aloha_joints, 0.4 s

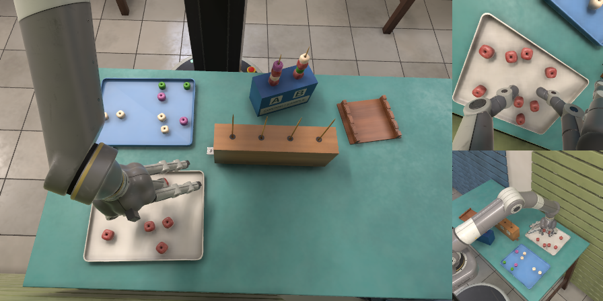R joints 11 59 14 77 -28 55 -139, 703 -22 859, -4 4 -100, -63 78 5, 34, tips 0 -30 176, 30 124 157, 0 27 178, -30 125 157. Torso joints 829. Base. Camera 797 184 1512, -36 -5 -93, -17 98 1
[0.200, 1.024, 0.237, 1.352, -0.483, 0.968, -2.422, 0.22, 0.000, -0.030, 0.176, 0.030, 0.124, 0.157, 0.000, 0.027, 0.178, -0.030, 0.125, 0.157, 0.829, 0.000, 0.000, 0.000]

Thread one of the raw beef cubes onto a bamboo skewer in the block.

[0.189, 0.995, 0.191, 1.405, -0.407, 0.911, -2.189, 0.22, 0.000, -0.030, 0.176, 0.030, 0.124, 0.158, 0.000, 0.028, 0.178, -0.030, 0.124, 0.157, 0.829, 0.000, 0.000, 0.000]
